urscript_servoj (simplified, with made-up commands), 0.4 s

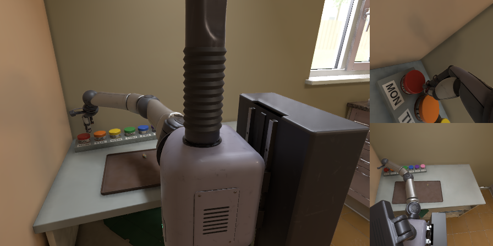R joints 108 80 70 52 -109 -60 39, 449 -672 80, 0 0 -100, 49 -87 0, 0, tips 12 36 104, 20 39 105, 5 41 105, -9 36 47. Torso joints 725. Base. Camera 134 319 461, -15 -93 -35, -99 16 0
servoj([1.8930, 1.3925, 1.2255, 0.9154, -1.8948, -1.0541, 0.6726])
rq_move(255)
set_thumb([0.012, 0.036, 0.104])
set_index([0.020, 0.039, 0.105])
set_middle([0.005, 0.041, 0.105])
set_ring([-0.009, 0.036, 0.047])
set_torso([0.725])
set_base([0.000, 0.000, 0.0000])

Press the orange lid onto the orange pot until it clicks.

servoj([1.9422, 1.5372, 1.2076, 1.0656, -2.0078, -1.1030, 0.7937])
set_thumb([0.013, 0.043, 0.101])
set_index([0.019, 0.038, 0.104])
set_middle([0.005, 0.038, 0.103])
set_ring([-0.009, 0.037, 0.047])
set_base([0.000, 0.000, 0.0001])
